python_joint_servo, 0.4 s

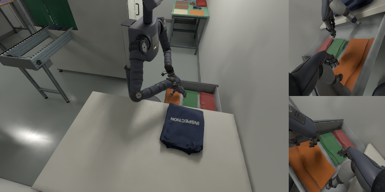R joints 19 49 -53 120 31 -59 27, 405 -144 828, -8 -1 -100, 83 55 -7, 96, tips 15 -12 123, 21 105 124, 4 106 126, -13 107 121, -28 103 103. L joints 12 24 -70 113 -12 -70 55, 345 -6 776, 5 -1 -100, -93 37 -5, 31, tips 15 -24 125, 21 -70 125, 4 -70 126, -12 -71 122, -27 -73 109. Torso joints 761. Base. Camera 463 -1023 1767, -26 60 -75, 92 39 -1
right.servo_j([0.339, 0.847, -0.932, 2.088, 0.536, -1.022, 0.476])
right.gripper.move(0.096)
right.move_thumb(0.015, -0.012, 0.123)
right.move_index(0.021, 0.105, 0.124)
right.move_middle(0.004, 0.106, 0.126)
right.move_ring(-0.013, 0.107, 0.121)
right.move_little(-0.028, 0.103, 0.103)
left.servo_j([0.212, 0.421, -1.217, 1.980, -0.212, -1.218, 0.955])
left.gripper.move(0.031)
left.move_thumb(0.015, -0.024, 0.125)
left.move_index(0.021, -0.070, 0.125)
left.move_middle(0.004, -0.070, 0.126)
left.move_ring(-0.012, -0.071, 0.122)
left.move_little(-0.027, -0.073, 0.109)
torso.move(0.761)
base.move(0.000, 0.000, 0.000)

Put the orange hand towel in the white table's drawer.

right.move_middle(0.004, 0.106, 0.125)
right.move_ring(-0.013, 0.108, 0.121)
right.move_little(-0.028, 0.104, 0.102)
left.servo_j([0.190, 0.408, -1.226, 1.931, -0.249, -1.176, 0.976])
left.gripper.move(0.032)
left.move_thumb(0.015, -0.023, 0.125)
left.move_index(0.021, -0.070, 0.126)
